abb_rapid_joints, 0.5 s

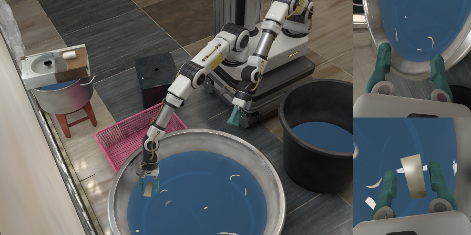R joints 72 88 -2 42 -134 -25 -74, 299 -763 109, 42 -39 -82, -59 -80 7, 50. L joints -62 48 2 83 -32 2 121, 344 -381 316, 34 -66 -68, -31 60 -74, 62. Torso joints 20. Camera 1118 -979 1360, -63 29 -72, 49 87 -8
T_ROB_R: MoveAbsJ [72.2,87.9,-1.5,42.2,-134.2,-25.3,-74.4], vmax, fine, tool0;
T_ROB_R: g_MoveTo 50.0;
T_ROB_L: MoveAbsJ [-62.0,48.0,1.7,82.6,-32.0,2.0,121.3], vmax, fine, tool0;
T_ROB_L: g_MoveTo 62.4;
Set_torso [20.3];

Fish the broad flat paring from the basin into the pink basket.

T_ROB_R: MoveAbsJ [71.9,93.1,-2.7,35.7,-134.1,-26.3,-73.1], vmax, fine, tool0;
